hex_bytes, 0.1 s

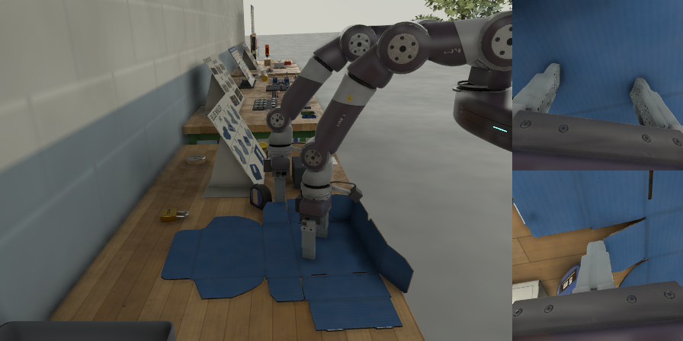R 49 462 1042, -2 99 -12, 2 -12 -99, 0. L 122 491 838, 0 100 0, -41 0 -91, 94. Base. Camera 505, -1 34 94, 100 4 0

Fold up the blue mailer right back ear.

7FA8B27DE73C7CB80EFFF8017FA7FD800800800000800800800
